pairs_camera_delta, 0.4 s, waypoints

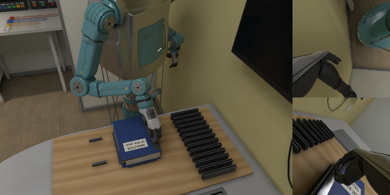R 30 162 955, -2 75 66, 38 62 -69, 22, tips 12 27 124, 24 65 125, 7 64 125. L 136 -255 1522, -54 3 84, -64 -67 -39, 96, tips 15 12 123, 21 -106 124, 4 -106 125. Base. Camera 1592, 2 -75 -66

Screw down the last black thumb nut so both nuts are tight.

R: position x=+1 y=+0 z=+0 rotation rx=+0.3 ry=-12.8 rz=-11.1 grip=+1 thumb thumb_x=+2 thumb_y=+0 thumb_z=-1 index index_x=+0 index_y=+0 index_z=+0 middle middle_x=+0 middle_y=+0 middle_z=+0 | L: position x=+0 y=+0 z=+0 rotation rx=-0.1 ry=+0.1 rz=-0.1
